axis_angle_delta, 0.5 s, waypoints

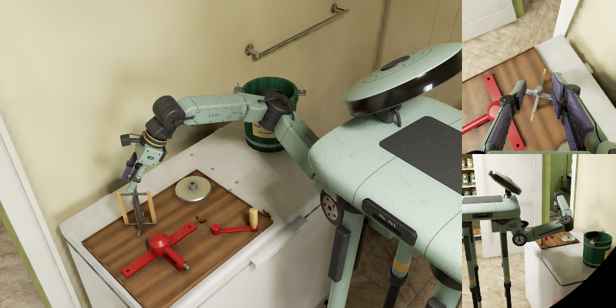R 655 427 192, 20 52 -83, 93 -36 0, 39. Base. Camera -339 749 1067, 65 -44 -62, -59 -81 -4

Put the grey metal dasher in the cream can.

position: 0.0 0.1 -0.3; rotation: 0.23 -0.68 -0.70 0.1; gripper: 0.0
base: 0.0 0.0 0.0
